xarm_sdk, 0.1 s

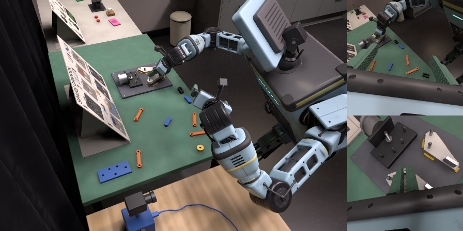R 587 -439 59, 61 -35 -71, -49 -87 0, 7. L 465 87 320, -27 -88 -39, -80 43 -41, 110. Base. Camera 767 759 938, -18 -69 -70, -97 24 1
right.set_servo_cartesian([587.0, -439.5, 59.2, 179.7, -44.8, -29.3])
right.set_gripper_position(55)
left.set_servo_cartesian([465.0, 86.6, 320.1, -133.7, -55.3, -159.0])
left.set_gripper_position(850)
base.move(0.0, 0.0, 0.0)

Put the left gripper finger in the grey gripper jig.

right.set_servo_cartesian([587.7, -438.7, 57.2, 179.6, -44.8, -29.2])
right.set_gripper_position(1)
left.set_servo_cartesian([465.0, 86.7, 320.1, -133.7, -55.3, -159.0])
